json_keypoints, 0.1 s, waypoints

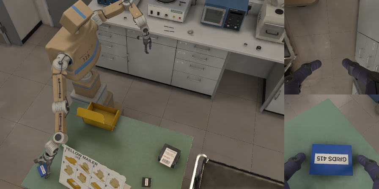R 147 -852 875, -31 -39 -86, -79 61 1, 98, tips 0 -58 146, 0 57 146. L 467 329 1003, 17 5 -98, 2 100 6, 39, tips 0 28 146, 0 -27 146. Base. Camera 953 -1229 2506, -20 58 -79, 94 34 1
{"right": {"points": [184.5, -804.4, 978.3, 193.5, -888.0, 874.2, 100.0, -815.6, 875.2], "thumb": [0.0, -58.2, 145.6], "index": [0.0, 56.7, 146.5]}, "left": {"points": [446.6, 322.8, 1120.6, 468.0, 358.4, 1004.3, 466.6, 299.6, 1000.9], "thumb": [0.0, 28.3, 146.4], "index": [0.0, -27.2, 146.0]}, "base": [0.0, 0.0, 0.000]}

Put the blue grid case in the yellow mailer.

{"right": {"points": [184.8, -804.7, 975.2, 183.8, -880.1, 871.6, 112.9, -825.0, 871.2], "thumb": [0.0, -41.3, 145.6], "index": [0.0, 44.7, 146.4]}, "left": {"points": [446.9, 324.4, 1120.8, 468.1, 358.8, 1004.0, 466.7, 299.4, 1001.4], "index": [0.0, -28.4, 146.1]}, "base": [-0.3, 0.1, 0.000]}
